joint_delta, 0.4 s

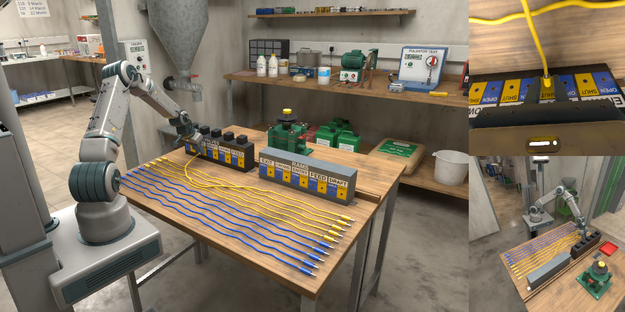R joints -47 47 -22 93 12 16 16, 645 309 57, 49 7 -87, -14 99 0, 22. Torso joints 492. Base. Camera -186 -860 664, 61 68 -41, 73 -68 -4

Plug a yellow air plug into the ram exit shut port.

R467409454607490493517500 B500500500
